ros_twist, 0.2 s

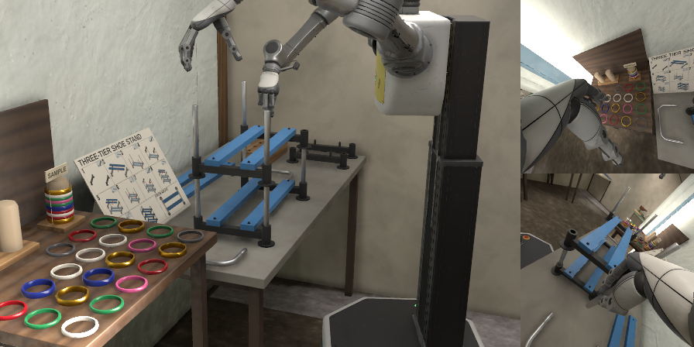R 474 -367 275, 2 -1 -100, 20 98 0, 5, tips 16 38 134, 25 56 135, 7 63 135, -11 47 60. L 572 433 581, -14 -4 -99, -94 -31 14, 104, tips 9 10 133, 25 -112 135, 6 -113 135, -11 -113 131. Base. Camera 355 2009 809, 6 -95 -31, -100 -7 0

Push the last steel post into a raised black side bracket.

right_twist: {linear: {x: -0.067, y: 0.087, z: 0.077}, angular: {x: -0.01, y: 0.01, z: 0.75}}
right_gripper: {position: 0.000}
right_thumb: {thumb_x: 0.000, thumb_y: 0.000, thumb_z: 0.000}
right_index: {index_x: 0.000, index_y: 0.000, index_z: 0.000}
right_middle: {middle_x: 0.000, middle_y: 0.000, middle_z: 0.000}
right_ring: {ring_x: 0.000, ring_y: 0.000, ring_z: 0.000}
left_twist: {linear: {x: 0.000, y: 0.000, z: 0.000}, angular: {x: 0.00, y: 0.00, z: 0.00}}
left_gripper: {position: 0.104}
left_thumb: {thumb_x: 0.000, thumb_y: 0.000, thumb_z: 0.000}
left_index: {index_x: 0.000, index_y: 0.000, index_z: 0.000}
left_middle: {middle_x: 0.000, middle_y: 0.000, middle_z: 0.000}
left_ring: {ring_x: 0.000, ring_y: 0.000, ring_z: 0.000}
cmd_vel: {linear: {x: 0.000, y: 0.000}, angular: {z: 0.00}}
